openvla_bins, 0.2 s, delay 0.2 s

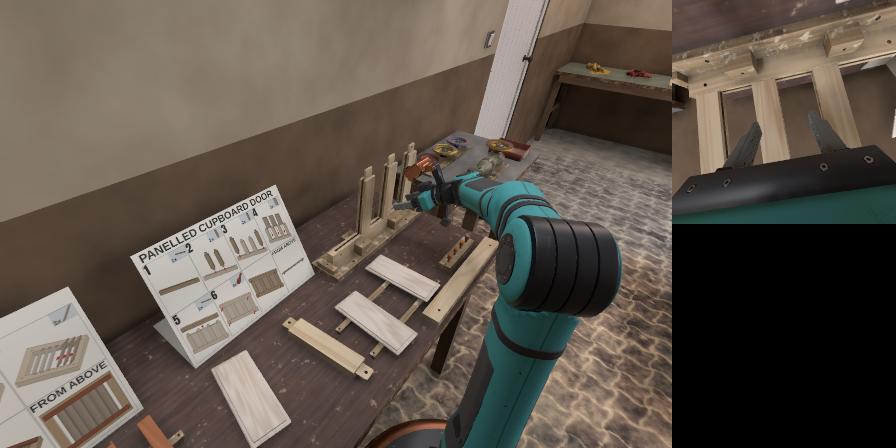R 217 -71 1148, -67 11 73, -63 44 -64, 66. Base. Camera 774, 3 -82 -58

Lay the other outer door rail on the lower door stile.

107 156 100 118 133 116 152 128 128 128
